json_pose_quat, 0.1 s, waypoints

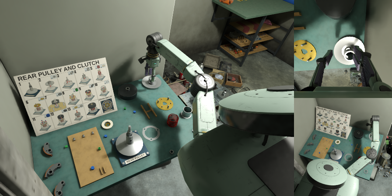R 861 -133 937, -1 1 -100, 99 -11 -1, 60. Base. Camera 51 379 1699, 60 -37 -71, -46 -88 7
{"arm": {"position": [0.861, -0.133, 0.937], "rotation": [0.006, -0.744, -0.669, 0.000], "gripper": 0.060}, "base": [0.000, 0.000, 0.000]}

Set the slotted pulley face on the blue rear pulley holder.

{"arm": {"position": [0.880, -0.158, 0.939], "rotation": [0.001, -0.743, -0.669, 0.003]}}
